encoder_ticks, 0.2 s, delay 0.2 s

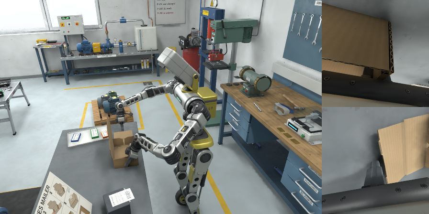R joints 52 50 -61 75 87 -76 18, 490 -283 17, 0 34 -94, 2 94 34, 0. L joints 61 35 -86 102 36 -71 73, 500 118 25, 49 -1 -87, 3 100 0, 9. Torso joints 485. Base. Camera 517 1270 1007, -19 -87 -46, -97 23 -3
2637,2615,1353,2906,3035,1187,2257,0,2740,2448,1065,3206,2453,1235,2879,9,485,0,0,2048

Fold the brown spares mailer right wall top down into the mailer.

2644,2618,1370,2943,3051,1178,2291,0,2739,2448,1064,3206,2446,1237,2881,0,485,0,0,2048
